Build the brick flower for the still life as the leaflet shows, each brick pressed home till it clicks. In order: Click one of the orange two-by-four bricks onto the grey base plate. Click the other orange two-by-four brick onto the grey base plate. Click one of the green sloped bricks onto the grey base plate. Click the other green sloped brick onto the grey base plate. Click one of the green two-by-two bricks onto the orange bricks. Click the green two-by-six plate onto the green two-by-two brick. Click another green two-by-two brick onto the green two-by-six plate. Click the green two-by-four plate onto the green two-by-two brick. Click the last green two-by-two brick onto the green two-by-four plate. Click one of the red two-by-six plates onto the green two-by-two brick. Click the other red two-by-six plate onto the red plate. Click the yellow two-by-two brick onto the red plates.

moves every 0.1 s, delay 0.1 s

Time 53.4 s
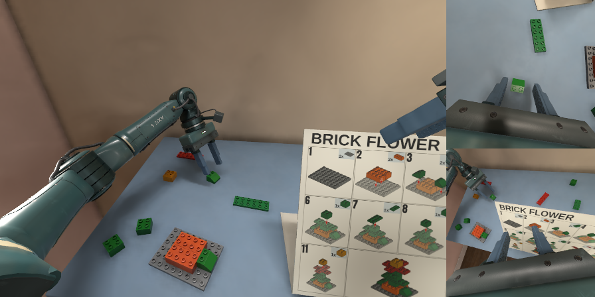C530 R562530309483581556596500529046e625525243 L495595375538589475445499416052e435563327 E524531

hold
hold
hold
R500500500 L500508501500500499493
L500515501
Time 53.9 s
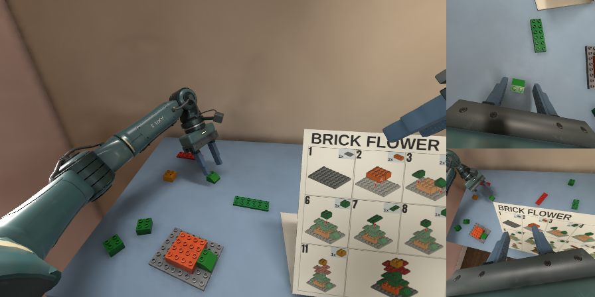C530 R563530310484581556596500528046e625525243 L495595375538589475445500416052e435563327 E524531

L500518501
L501517502
L501510501
hold
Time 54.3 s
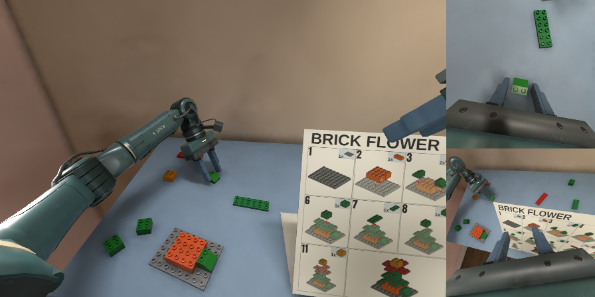C530 R563530310484581556596500528046e625525243 L495603376538589475445500416045e435566326 E524531

L500500500
L500500500500500500460
L500500500500500500460
L500500500500500500460
hold
L500500500500500500460
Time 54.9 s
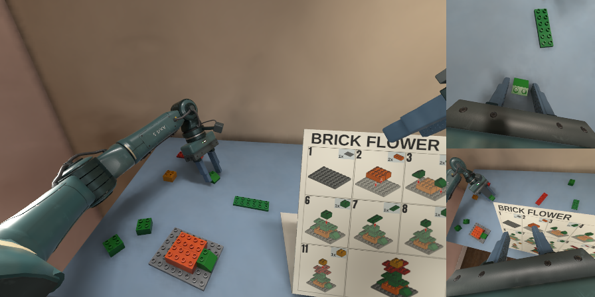C530 R563530310484581556596500528046e625525243 L495603376538589475445500416043e435566326 E524531

L500500500500500500466
hold
hold
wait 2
R506500499500502500500 L500491500
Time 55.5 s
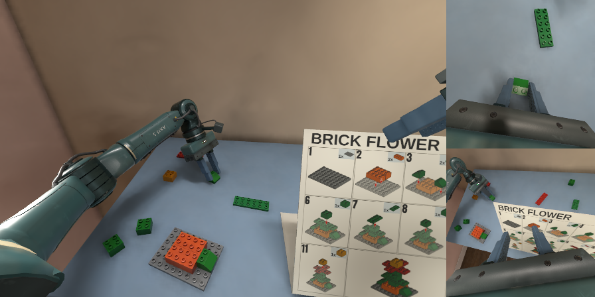C530 R563530310484581556596500528046e625525243 L495603376538589475445500416031e435566326 E524531

R515500497500504500500 L501482500500499500500
R526500493500507500500e509501481 L503477501500493500500
R536500491500510500500e511503475 L506478502500487500500
R542499490500512500500e511504473 L508484502500483500500
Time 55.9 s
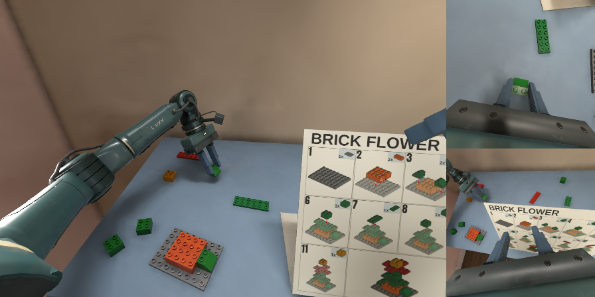C530 R571530308488581558598500520046e627525238 L496596376540589478452500412031e435564327 E524531

R544500490500513500500 L508490503500482500500
R544500490500513500500 L508495503500481500500
R539500491500512500500 L509497503500481500500
R529500494500509500500 L508497504500482500500
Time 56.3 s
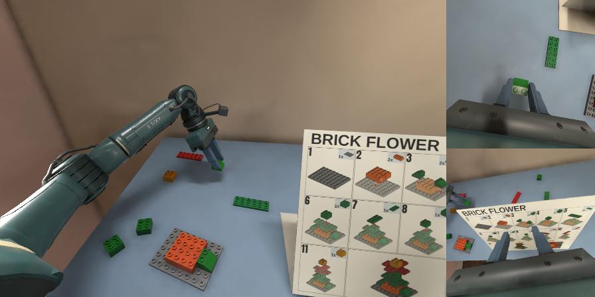C530 R590530303499581559600500501046e631528227 L500592377544589490478500403031e432564326 E524531

R519500496500506500500 L507497504500482500500
R509500498 L507498503500481500500
R503500499 L508498503500481500500
L508498503500481500500
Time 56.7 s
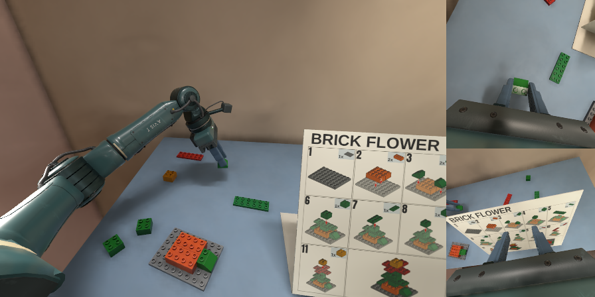C530 R597530302503581559600500494046e633529221 L504590379545589504509500400031e430565325 E524531

L508498503500481500500
L507498503500481500500
L507498503500482500500
L507498503500482500500
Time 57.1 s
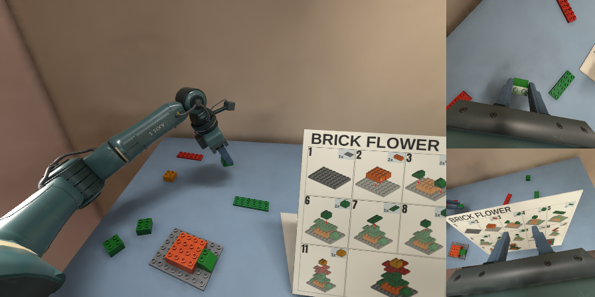C530 R597530302503581559600500494046e633529221 L506589380543589516534500406031e430565325 E524531

L507497503500481500500
L507497503500481500500
L506498503500482500500
L506498503500481500500
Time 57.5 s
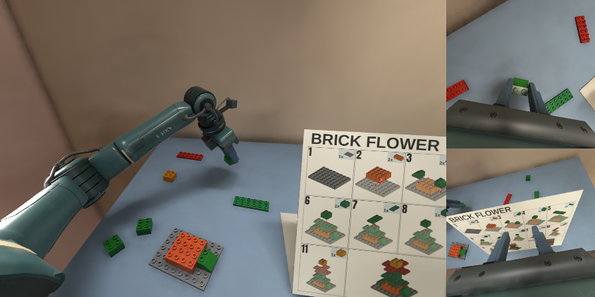C530 R597530302503581559600500494046e633529222 L509588382537589527559500419031e432566325 E524531

L506497503500481500500e512503502
L506497502500481500500
L506498502500481500500
L506498503500482500500
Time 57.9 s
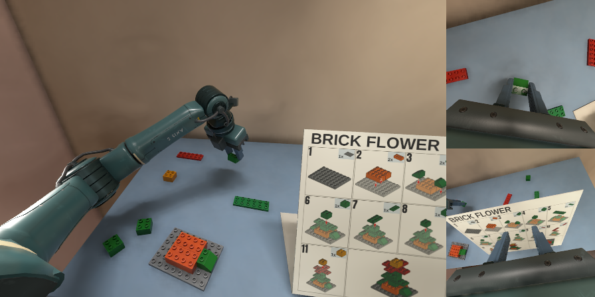C530 R597530302503581559600500494046e633529222 L512587383528589536579500439031e437566326 E524531

L506498502500482500500
L505497502500481500500
L505497502500481500500
L506498502500482500500
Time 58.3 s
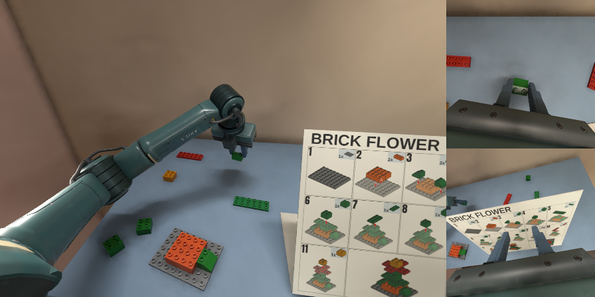C530 R597530302503581559600500494046e633529222 L515586384517589542593500464031e443565328 E524531

L506498502501482501500
L505498502500481501500
L505497501500481500500e515487504
L506497501500482500500e512480505
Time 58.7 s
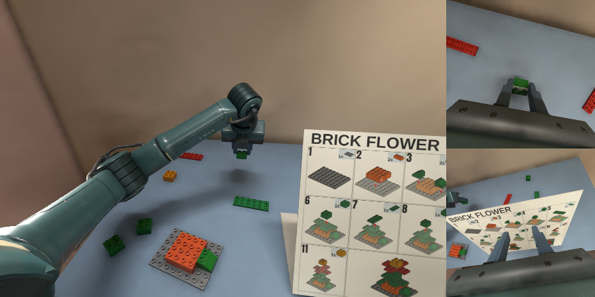C530 R597530302503581559600500494046e633529222 L517585384503589545600501491031e452564329 E524531

L505497501500482500500e513480504
L505498500500482500500e514484502
L504498501500484500500e515488501
L504498500500487500500e514492500
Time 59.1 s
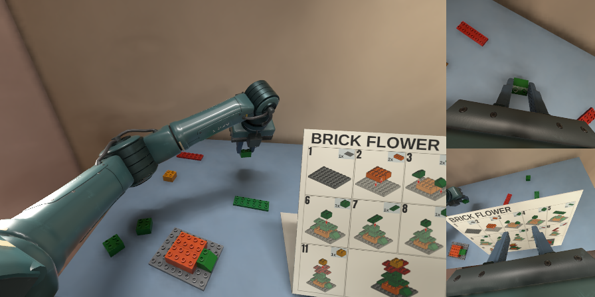C530 R597529302503581559600500494046e633529222 L519584385491589545598501518031e457556330 E524531

L503498500500490500500e511492500
L501500500500495500500
L500500500
L500500500
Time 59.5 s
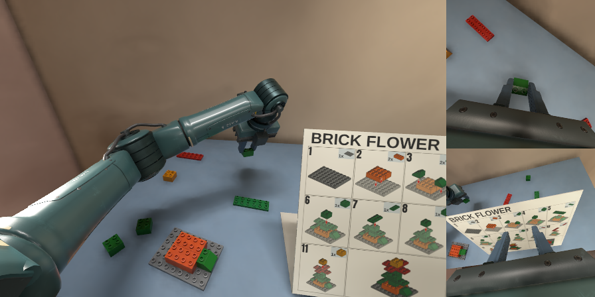C530 R597529302503581559600500494046e633529222 L520583385486589543595501530031e462553331 E524531

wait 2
B499498503
B498495508
B498491513
B497487518
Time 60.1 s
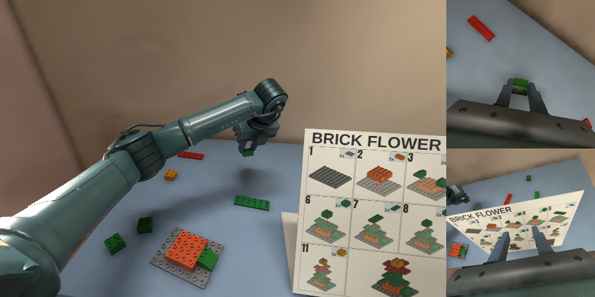C530 R597529302503581559600500494046e633529222 L520583385486589543596501530031e462553330 E524531

B496483524
B494480529
B494477533
B493474537
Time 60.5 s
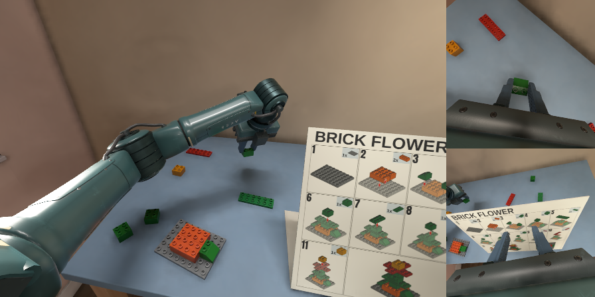C530 R597529302503581559600500494046e633529222 L520583385486589543596501529031e462553330 E524531

B493471542
B492469545
B492467548
B491465551
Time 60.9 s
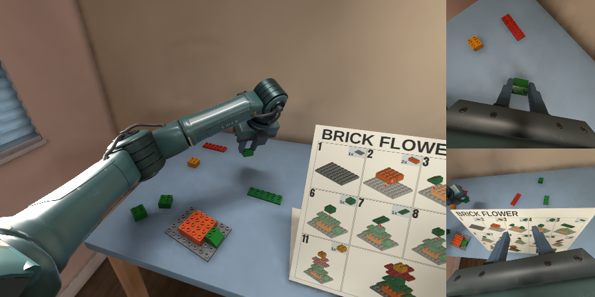C530 R597529302503581559600500494046e634529223 L520583385486589543596501529031e461553329 E524531

B491463554
B491462555
B491462556
B491461556
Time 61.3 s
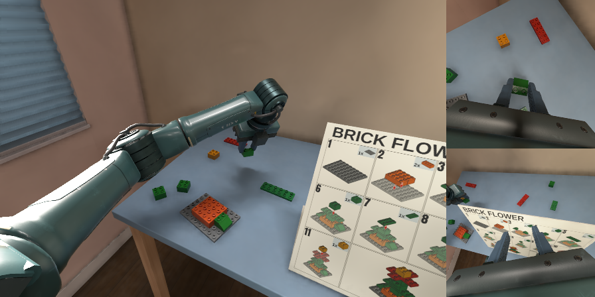C530 R597529302503581559600500494046e634529223 L520583385486589543596501529031e461553328 E524531

B491461556
B491462555
B491463554
B491463553
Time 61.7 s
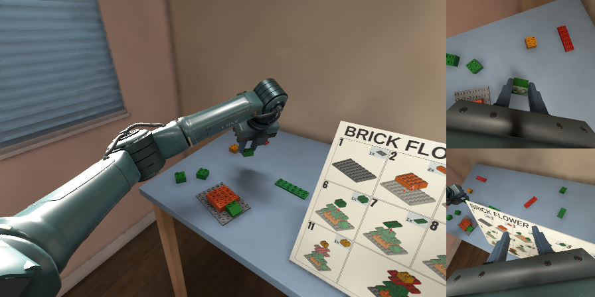C530 R597529302503581559600500494046e634529223 L520583385486589543596501529031e461553328 E524531

B491465551
B492467548
B492469546
B493472541
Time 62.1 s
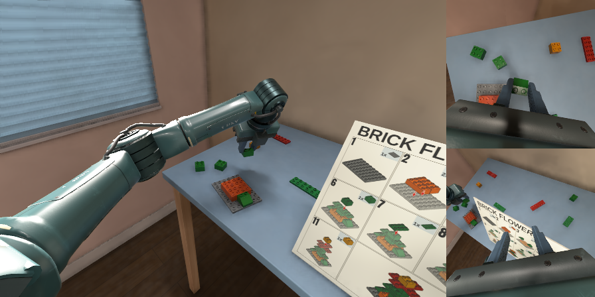C530 R597529302503581559600500494046e633529222 L520583385486589543596501529031e462553331 E524531

B493474537
B494477533
B495481528
B496484524
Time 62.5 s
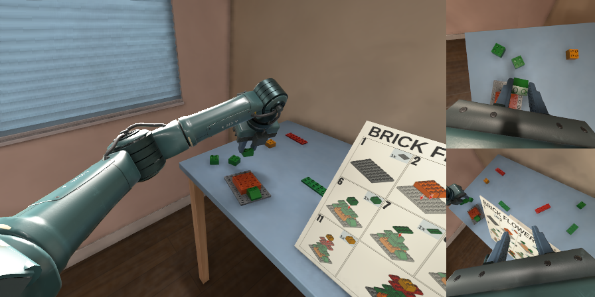C530 R597529302503581559600500494046e633529222 L520583385486589543596501529031e462553331 E524531

B497487519
B497491513
B498495507
hold
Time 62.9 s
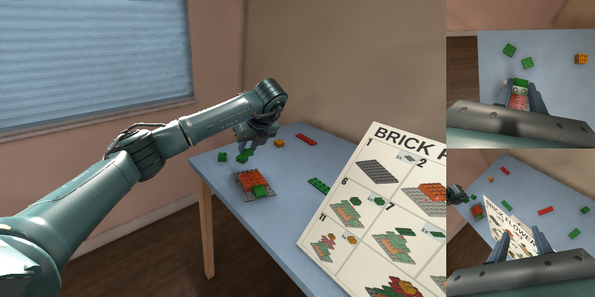C530 R597530302503581559600500494046e633529222 L520583385486589543596501529031e462553331 E524531

hold
hold
E488501
E461504
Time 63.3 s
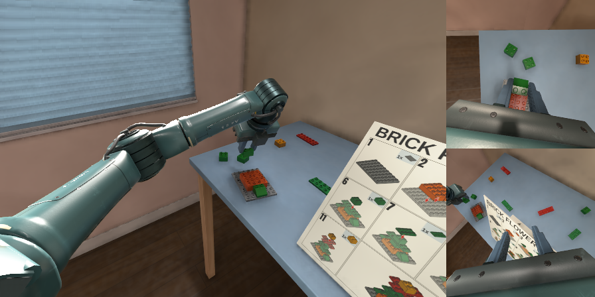C530 R597529302503581559600500494046e633529222 L520583385486589543596501529031e462553330 E524531

E428508
E401511
E391511
E400510
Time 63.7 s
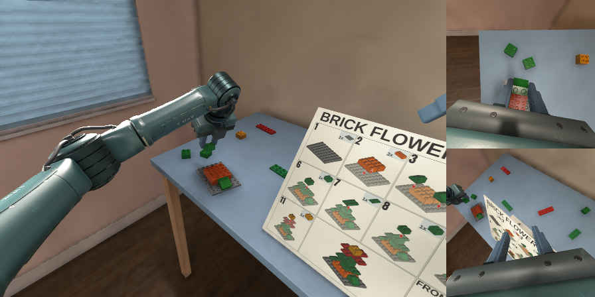C532 R576529323489581558598500518046e630528254 L481583384476589539585501552031e438552318 E510533

E429507
hold
hold
hold
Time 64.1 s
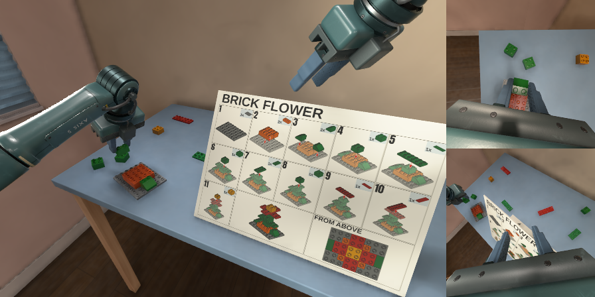C534 R538528342470581550586500551046e613528296 L428582367464589528562501578031e410551290 E490535

hold
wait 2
L500501500
L501508501
L502516502
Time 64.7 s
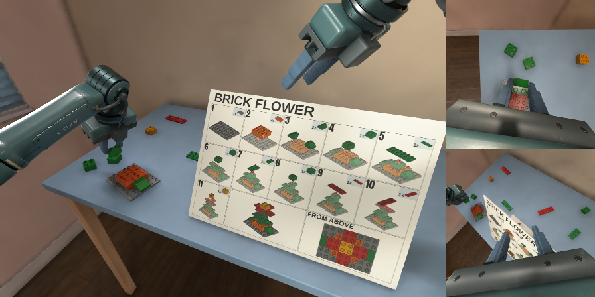C534 R536528343469581550585500553046e611528298 L425582366463589527561501579031e409551288 E489535

L502520503500501500500
L501519502
L501514500
L500508500
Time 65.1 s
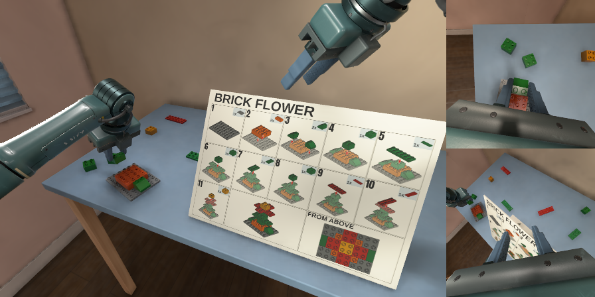C534 R536528343469581550585500553046e611527298 L426589367464589527561501579031e410555288 E489535

L500503500
hold
L500500500
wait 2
L501506498
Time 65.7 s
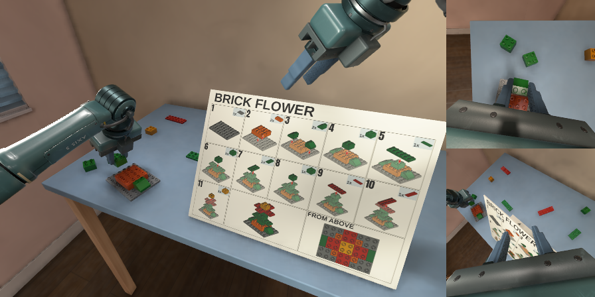C534 R536528343469581550585500553046e611528298 L426592367464589527561501579031e410556287 E489535

L502512496
L502514496500499499500
L502513497
L502510498
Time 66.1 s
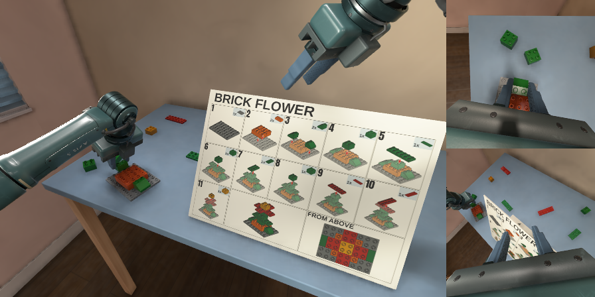C534 R536528343469581550585500553046e611528298 L427596366464589527561500579031e409558286 E489535

L501506499
L500503500
L500502500
hold
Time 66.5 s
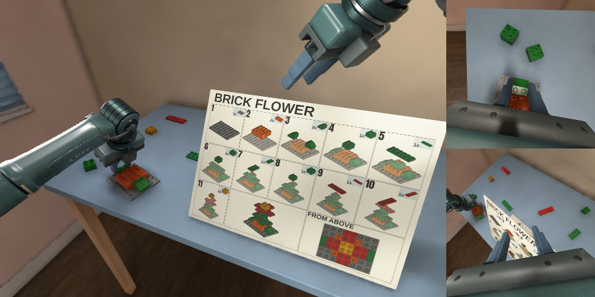C534 R536528343469581550585500553046e611528298 L427599365464589527561500579031e409559286 E489535

hold
L500506500499500500500
L500512499499500499500
L500517499
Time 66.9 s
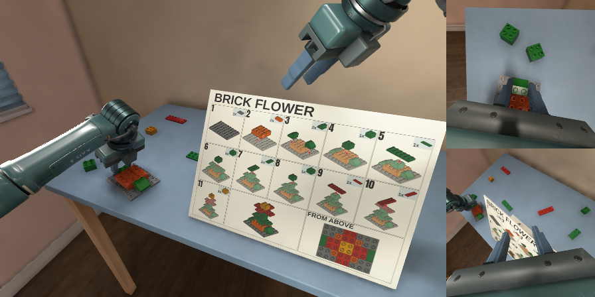C534 R536528343469581550585500553046e611528298 L427600365464589527561500579031e409560286 E489535

L500519498498500498500
L499521498
hold
hold
L500511499498500499500
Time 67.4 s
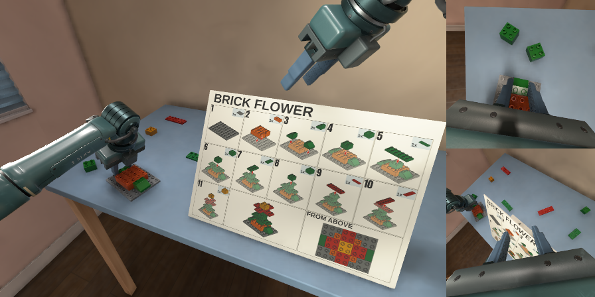C534 R536528343469581550585500553046e611528299 L427600366464589528561500579031e409560287 E489535

L500503500499500500500
L500501500
L500501500499500499516
hold
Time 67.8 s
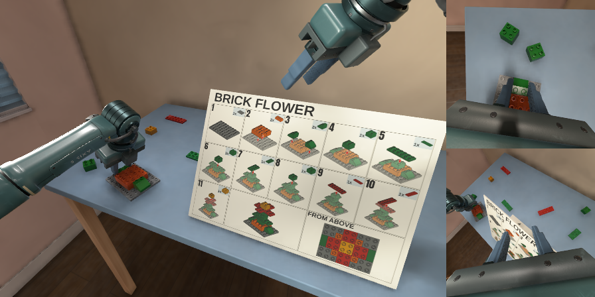C534 R536528343469581550585500553046e611527298 L427600365464589527561500579032e409560286 E489535

hold
hold
hold
hold
L500491500
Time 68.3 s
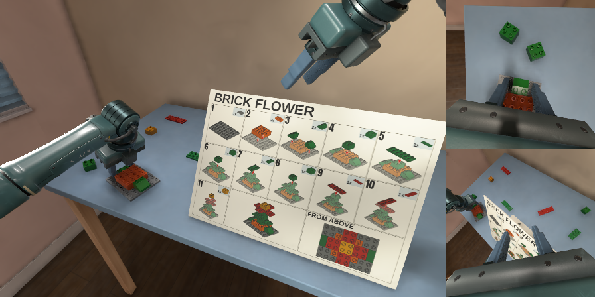C534 R536528343469581550585500553046e611527298 L427600365464590527561501579047e409560286 E489535

L498482500500501500500
L489474503501504501500
L478472507501507500506
L465481510500512500500
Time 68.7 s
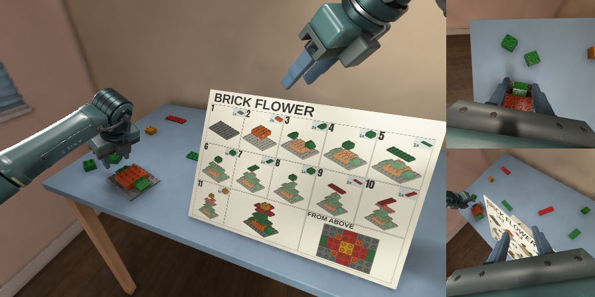C534 R536528343469581550585500553046e611527298 L424591366465589529564500577047e408557286 E489535

L455493512500515500500
L452502513501516500500
L455504513501515500500
L470508509500511500500
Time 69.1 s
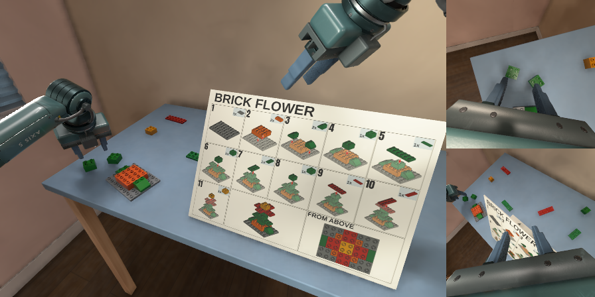C534 R536528343469581550585500553046e611527298 L405589371472589536579500561053e400553281 E489535

L484512505500506500500
L494511501
L499507500
L501503500
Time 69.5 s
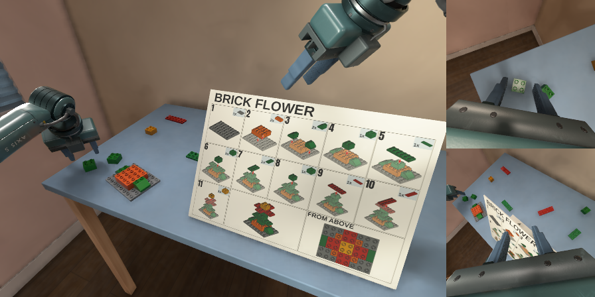C534 R536528343469581550585500553046e611527298 L398593373475589538584500555053e397554279 E489535

L501502500
hold
hold
hold
L500507500501500500493
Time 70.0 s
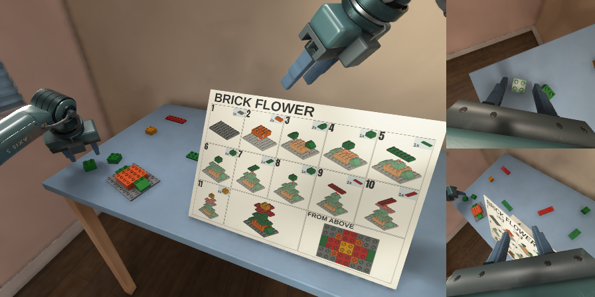C534 R536528343469581550585500553046e611527298 L398594373475589538584500555053e397555279 E489535

L500515500
L499519500
L499517500
L500511500
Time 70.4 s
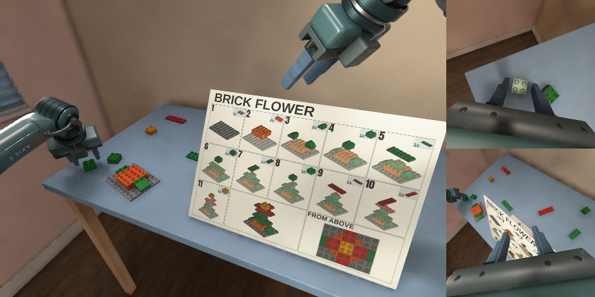C534 R536528343469581550585500553046e611527298 L398600373475589539584500555046e397558278 E489535

hold
hold
L500500500500500500460
L500500500500500500460
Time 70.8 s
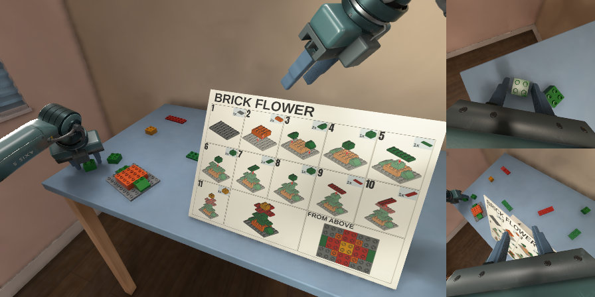C534 R536528343469581550585500553046e611527298 L398602373475589539584500555046e397558278 E489535

L500500500500500500460
L500500500500500500467
hold
hold
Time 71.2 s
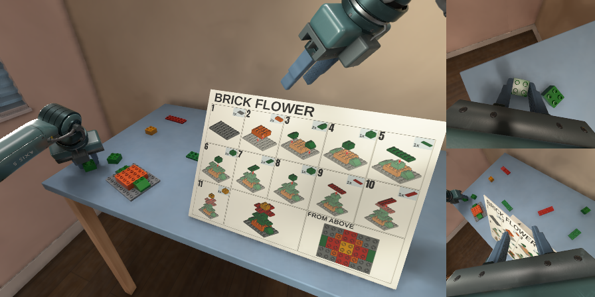C534 R536528343469581550585500553046e611528298 L398602373475589539584500555031e397558278 E489535

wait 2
L500491500
L501482499500501500500
L507476497500506500500
L513475496499511500500
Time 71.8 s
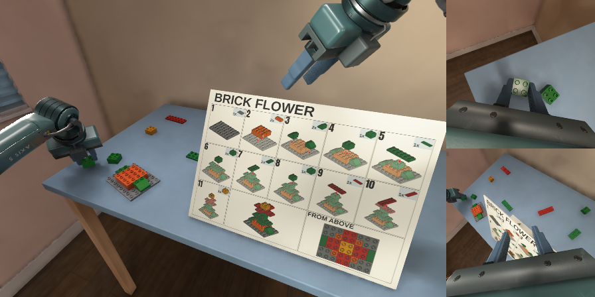C534 R536528343469581550585500553046e611527298 L399597373476589539585500553031e397557278 E489535

L516481495500515500500
L519491494500518500500
L520497493500518500500
L520498493500518499500
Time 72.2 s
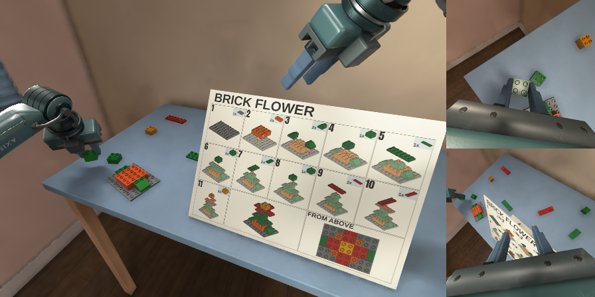C534 R536528343469581550585500553046e611527298 L406590370485589544595500532031e394555276 E489535

L520498493499518499500
L520498493499518500500
L521497493500518500500
L520497493500518500500
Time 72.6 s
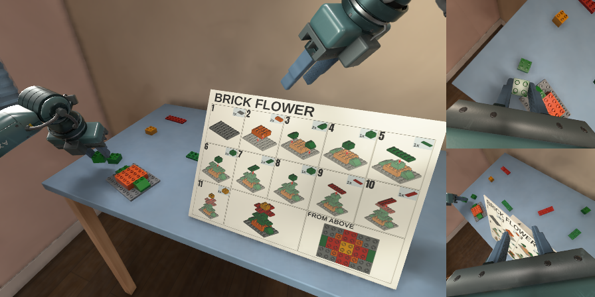C534 R536528343469581550585500553046e611528298 L415589367498589545600500505031e391555274 E489535

L520497492500518500500
L520498492500518500500
L520498492500518500500
L520498492500518499500
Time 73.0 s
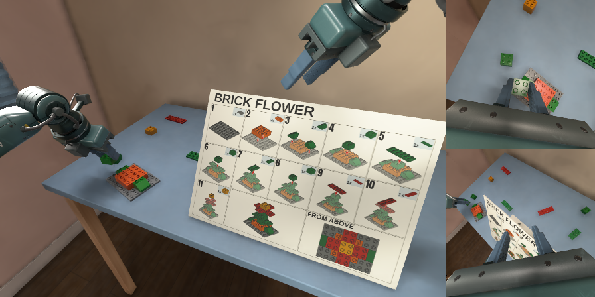C534 R536528343469581550585500553046e611528298 L424588364510589544597500478031e390556272 E489535

L521498492500518499500
L520498492500518500500
L520500492500517500500
L518502492500516500500
